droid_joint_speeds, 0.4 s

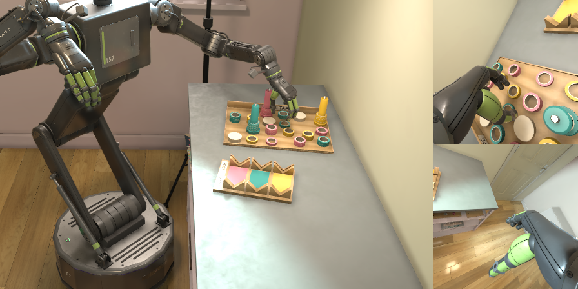R joints 117 81 -71 117 92 -98 36, 375 -360 412, 0 0 -100, 100 0 0, 96, tips 15 -12 123, 21 106 124, 4 106 125, -13 107 122, -28 104 102. L joints 15 54 -7 101 45 -69 17, 498 415 81, 1 1 -100, -100 -6 -1, 53, tips 15 -13 124, 24 -81 125, 6 -81 125, -10 -40 66, -21 -39 59. Torso joints 411. Base. Camera 1393 -1064 1081, -52 65 -56, 75 65 5

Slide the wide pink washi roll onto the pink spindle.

[0.00, 0.00, 0.00, 0.00, 0.00, 0.00, 0.00, 0.00, 0.000, 0.000, 0.000, 0.000, 0.000, 0.000, 0.000, 0.000, 0.000, 0.000, 0.000, 0.000, 0.000, 0.000, 0.000, -0.16, -0.04, -0.04, 0.19, -0.08, 0.05, 0.06, 0.44, 0.000, 0.000, 0.000, 0.000, 0.000, 0.000, 0.000, 0.000, 0.000, 0.000, 0.000, 0.000, 0.000, 0.000, 0.000, 0.000, 0.000, 0.000, 0.000]
